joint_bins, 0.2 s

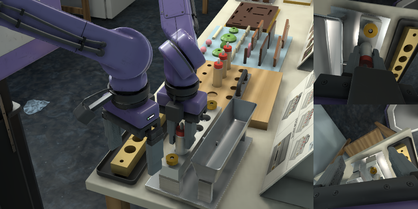R joints 132 11 40 92 119 69 128, 517 -75 195, 0 0 -100, -99 16 0, 94. L joints 122 11 39 90 113 62 129, 523 86 121, 0 0 -100, -99 -10 0, 27. Torso joints 818. Base. Camera 901 -550 724, -47 68 -57, 83 55 -3

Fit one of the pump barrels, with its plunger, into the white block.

128 128 128 128 128 128 128 255 128 128 128 128 128 129 127 121 128 128 128 128
